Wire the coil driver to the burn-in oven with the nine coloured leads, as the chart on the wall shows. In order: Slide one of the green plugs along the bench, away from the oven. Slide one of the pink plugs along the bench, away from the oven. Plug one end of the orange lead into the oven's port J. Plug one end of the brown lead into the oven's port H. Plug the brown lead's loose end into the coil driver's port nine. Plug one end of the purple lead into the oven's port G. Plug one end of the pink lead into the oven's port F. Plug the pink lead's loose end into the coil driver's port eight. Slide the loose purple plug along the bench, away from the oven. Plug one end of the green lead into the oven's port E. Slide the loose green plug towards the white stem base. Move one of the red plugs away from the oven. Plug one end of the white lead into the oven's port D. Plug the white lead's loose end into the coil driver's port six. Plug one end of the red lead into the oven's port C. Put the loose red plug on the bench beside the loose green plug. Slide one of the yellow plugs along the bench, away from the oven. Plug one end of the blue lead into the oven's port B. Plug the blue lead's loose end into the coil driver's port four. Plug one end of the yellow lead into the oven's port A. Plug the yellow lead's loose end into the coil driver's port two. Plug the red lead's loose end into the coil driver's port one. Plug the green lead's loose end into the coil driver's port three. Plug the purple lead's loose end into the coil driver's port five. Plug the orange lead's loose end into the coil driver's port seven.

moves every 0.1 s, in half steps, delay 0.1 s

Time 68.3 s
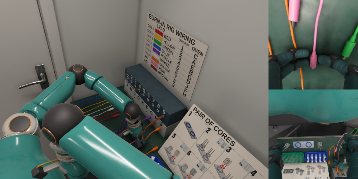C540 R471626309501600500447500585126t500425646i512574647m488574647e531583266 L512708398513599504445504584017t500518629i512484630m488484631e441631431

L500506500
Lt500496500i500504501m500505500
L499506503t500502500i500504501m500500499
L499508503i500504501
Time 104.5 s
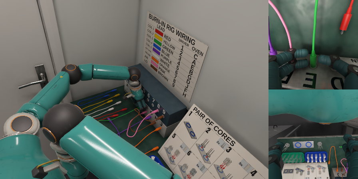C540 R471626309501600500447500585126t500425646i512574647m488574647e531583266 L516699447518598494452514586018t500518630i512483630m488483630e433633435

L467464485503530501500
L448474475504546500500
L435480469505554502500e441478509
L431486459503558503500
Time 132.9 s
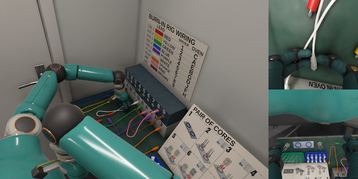C540 R471626309501600500447500585126t500425646i512574647m488574647e531583266 L492708457512599505432504573009t500515630i512489631m488488631e413636438

L497508503i500505500
Li500505500
L497510503t500498500i500501500
Lt500493497i500504498m500505498
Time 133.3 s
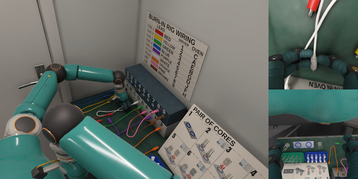C540 R471626309501600500447500585126t500425646i512574647m488574647e531583266 L492708457512599505432504573008t500516630i512492630m488489630e414636438

Lt500487493i500508495m500510495
Lt500484490i500512493m500513493
hold
hold
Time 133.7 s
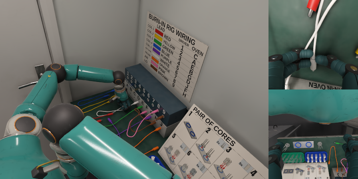C540 R471626309501600500447500585126t500425646i512574647m488574647e531583266 L492708457512599505432504573004t500512628i512492629m488489630e414636438

hold
Li500512494
Lm500513493
hold
hold
L501502502500500500500
hold
hold
L498502501
L500500500
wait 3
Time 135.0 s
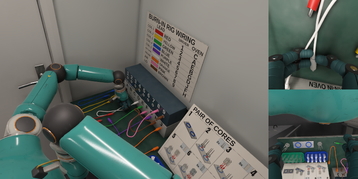C540 R471626309501600500447500585126t500425646i512574647m488574647e531583266 L493708457512599505432504573004t500512629i512492630m488490630e414636438

Lt500486491i500512493
Lt500491494i500507496m500508495
Lt500500499i500497499m500500499
Lt500505501i500492501m500494500
Lt500506501i500491501m500494500
Lt500505501i500491501m500494500
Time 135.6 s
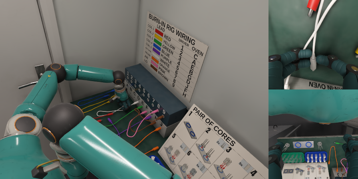C540 R471626309501600500447500585126t500425646i512574647m488574647e531583266 L492708457512599505432504573008t500514629i512490630m488488630e414636438

Li500493501m500495501
Lt500501500
Li500496501
Lm500499500
Lt500499500i500498501
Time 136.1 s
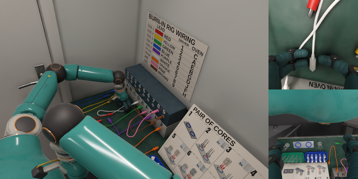C540 R471626309501600500447500585126t500425646i512574647m488574647e531583266 L492708457512599505432504573020t500518629i512481630m488482631e414636438

L498498501i500499501
L497494503m500501500
L503492507501496502500i500501501
L508496510501492502500i500502500
L507506506i500503499m500501500
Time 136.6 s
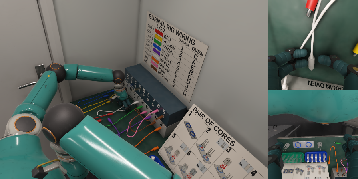C540 R471626309501600500447500585126t500425646i512574647m488574647e531583266 L492707458511599506431504573019t500518629i512481631m488482631e414635438

L503514503
hold
hold
Li500501501
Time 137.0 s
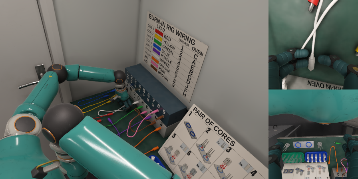C540 R471626309501600500447500585126t500425646i512574647m488574647e531583266 L493708458511599506430504571017t500518629i512483630m488484630e415636438

hold
Lt500496500i500504501m500505500
L499508503
Lt500496500i500504501m500505500
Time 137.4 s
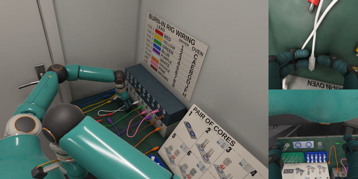C540 R471626309501600500447500585126t500425646i512574647m488574647e531583266 L493708458511599506430504571014t500516629i512484630m488485631e415636438

Lt500497500i500504501m500505500
Lt500502500i500504501m500499500
Li500504501m500499500
L498510505i500505501
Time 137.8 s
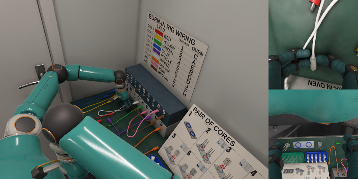C540 R471626309501600500447500585126t500425646i512574647m488574647e531583266 L494708458512599506430504571010t500515629i512487630m488488631e415636438

hold
Li500504501
Lt500499500i500500501m500501499
Lt500493497i500504498m500506497
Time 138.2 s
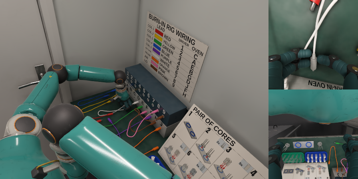C540 R471626308501600500447500585126t500425646i512574647m488574647e531583266 L494708458512599506430504571011t500516629i512489630m488487631e415636438

Lt500487493i500509495m500510494
Lt500485491i500512494m500512493
hold
Lt500487492m500512494
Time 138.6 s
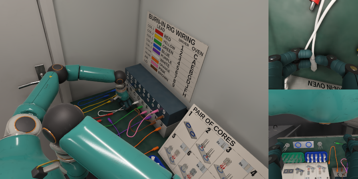C540 R471626309501600500447500585126t500425646i512574647m488574647e531583266 L494708458512599506430504571005t500512628i512490629m488489629e415636438

Li500511495
hold
Li500512495
hold
L499496503500500500500
L496480501
L489470504500496500500
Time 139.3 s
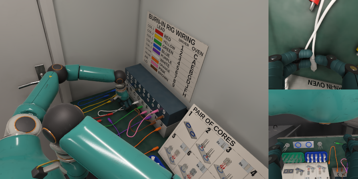C540 R471626309501600500447500585126t500425646i512574647m488574647e531583266 L494707458512599506430504571004t500512628i512491630m488490630e415636438

L469480507501486502500t500486491m500513493
L457500510500478500500
L467522508500484500500t500487492m500512494
L484530504500494500500t500490494i500509496m500510496
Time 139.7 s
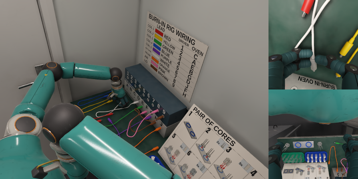C540 R471626309501600500447500585126t500425646i512574647m488574647e531583266 L487705460511599508423504563004t500512629i512491630m488490630e410634438

L496520501m500510495
hold
Lt500489493i500509495m500511494
Lt500487492i500511495m500512494
Li500511494
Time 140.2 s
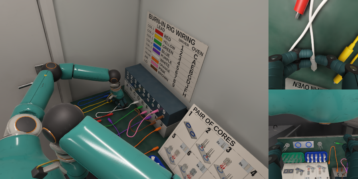C540 R471626309501600500447500585126t500425646i512574647m488574647e531583266 L486708461511599508422504562004t500512629i512491630m488490630e408635438

Lt500492495i500506497m500507496
Lt500500499i500498500m500499499
Lt500505501i500493501m500494500
Lt500506501i500492501m500493500
Lt500506501i500492501m500494500
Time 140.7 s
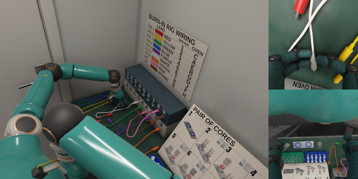C540 R471626309501600500447500585126t500425646i512574647m488574647e531583266 L486708461511599508422504562008t500514629i512489630m488488630e408635438

Li500493501m500497500
Li500494501
Lt500503501i500496502
Li500497502m500501500
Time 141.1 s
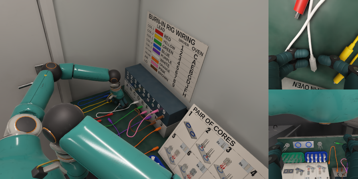C540 R471626309501600500447500585126t500425646i512574647m488574647e531583266 L486708461511599508422504562018t500518629i512483629m488483630e408635438

Lt500502501
L500496500500498500500t500500501
L501492502500494500500t500497499i500501500m500501499
L505492507498486501500t500494498i500503499m500503499
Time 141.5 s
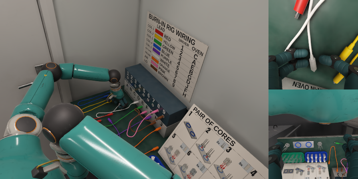C540 R471626309501600500447500585126t500425646i512574647m488574647e531583266 L486707461511599508422503562020t500520630i512481630m488484630e408634438

L507498508498482501500i500504498
L507508506500488500500t500501501i500501501m500499501
L501516502i500500501
L498512501
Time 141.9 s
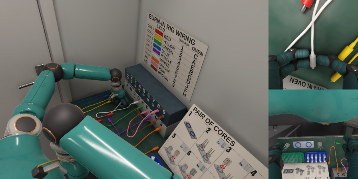C540 R471626309501600500447500585126t500425646i512574647m488574647e531583266 L487707462510599508416504554013t500515628i512484629m488486629e410635438

hold
hold
Lt500496501i500504501m500505500
hold
L498508501t500496501m500505500
